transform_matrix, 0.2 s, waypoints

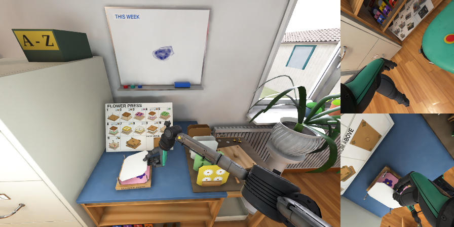R 533 87 893, -4 90 -44, 4 -44 -90, 0, tips 15 40 123, 24 53 125, 6 52 125, -10 42 56, -22 42 51. L 50 374 457, -34 19 -92, -94 -2 34, 96, tips 15 12 123, 21 -106 124, 4 -106 125, -13 -107 122, -28 -104 102. Base. Head -3 26. Camera 120 -5 1392, 87 -5 -50, -6 -100 0
right matrix: 0.998 0.041 -0.043 0.533 0.057 -0.441 0.896 0.087 0.018 -0.897 -0.443 0.893; gripper: 0.000; thumb: 0.015 0.040 0.123; index: 0.024 0.053 0.125; middle: 0.006 0.052 0.125; ring: -0.010 0.042 0.056; little: -0.022 0.042 0.051
left matrix: -0.051 -0.939 -0.341 0.050 -0.982 -0.016 0.190 0.374 -0.184 0.344 -0.921 0.457; gripper: 0.096; thumb: 0.015 0.012 0.123; index: 0.021 -0.106 0.124; middle: 0.004 -0.106 0.125; ring: -0.013 -0.107 0.122; little: -0.028 -0.104 0.102
base: 0.000 0.000 0.000
head: -0.059 0.458

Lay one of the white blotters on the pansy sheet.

right matrix: 0.998 0.041 -0.040 0.532 0.054 -0.442 0.896 0.090 0.019 -0.896 -0.443 0.872; thumb: 0.016 0.052 0.119; index: 0.022 0.048 0.123; middle: 0.006 0.046 0.122; ring: -0.011 0.042 0.057
